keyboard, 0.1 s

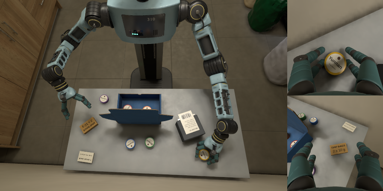R -406 801 244, 32 72 -61, -89 1 -46, 108, tips 19 -63 132, 19 61 133, -19 61 132, -19 -61 132. L 247 936 16, -36 74 -57, -85 0 53, 48, tips 19 32 132, 19 -32 131, -19 -34 131, -19 35 132. Base. Camera 966, -7 93 37, 100 7 0

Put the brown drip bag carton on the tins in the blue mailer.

R> f20 s10 i1 q2 z3 L> x6 thumb 0 -3 -1 index 0 5 -1 middle 0 6 -1 ring 0 -6 -1
